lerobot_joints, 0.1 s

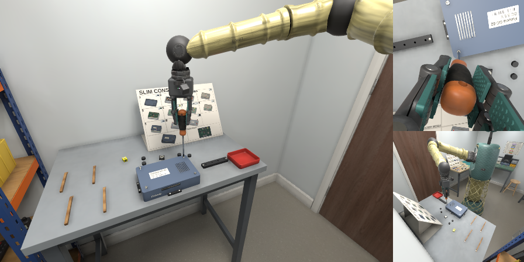R joints 117 52 56 99 105 77 -86, 765 -342 217, -1 0 -100, 81 58 -1, 31. Torso joints 665. Base. Camera 329 110 472, 57 -70 -44, -77 -63 1
{"j1.pos": 117.3, "j2.pos": 52.2, "j3.pos": 56.1, "j4.pos": 98.7, "j5.pos": 104.8, "j6.pos": 76.8, "j7.pos": -85.8, "grip.pos": 28, "t1.pos": 665.1, "forward.pos": 0.0, "left.pos": 0.0, "turn_left.pos": 0.0}

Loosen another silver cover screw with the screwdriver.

{"j1.pos": 115.9, "j2.pos": 52.3, "j3.pos": 57.7, "j4.pos": 98.5, "j5.pos": 103.9, "j6.pos": 77.3, "j7.pos": -112.1, "grip.pos": 19, "t1.pos": 664.9, "forward.pos": 0.0, "left.pos": 0.0, "turn_left.pos": 0.0}
